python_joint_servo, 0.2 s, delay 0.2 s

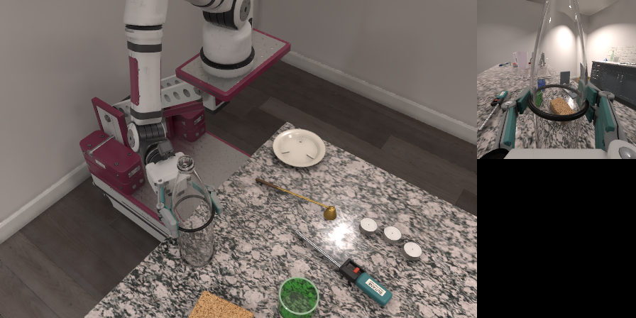R joints 78 48 8 109 125 70 15, 627 -562 1068, 92 -38 -1, -38 -92 1, 80. Torso joints 441. Camera 986 -895 1752, -41 54 -74, 79 61 0
arm.servo_j([1.370, 0.837, 0.139, 1.897, 2.185, 1.229, 0.257])
arm.gripper.move(0.080)
torso.move(0.441)

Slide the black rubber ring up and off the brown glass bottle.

arm.servo_j([1.368, 0.836, 0.138, 1.900, 2.188, 1.233, 0.241])
arm.gripper.move(0.070)
